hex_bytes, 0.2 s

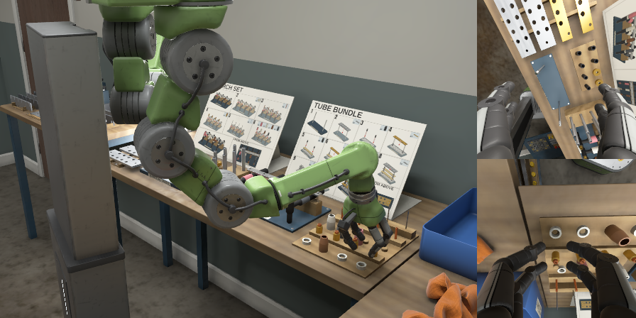R 310 614 1030, 20 96 21, -71 0 70, 32, tips 18 -24 146, 18 24 146, -18 24 146, -18 -24 146. L -257 460 1661, 0 100 0, 92 0 40, 126, tips 18 74 147, 18 -74 147, -18 -74 147, -18 74 147. Base. Camera 1529, 0 35 93, 100 0 0

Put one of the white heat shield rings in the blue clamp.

8497F28DA8117E8816BEF800800800800800800800800800800800800800800800800800800000800800800800800800800800800800800800800800800
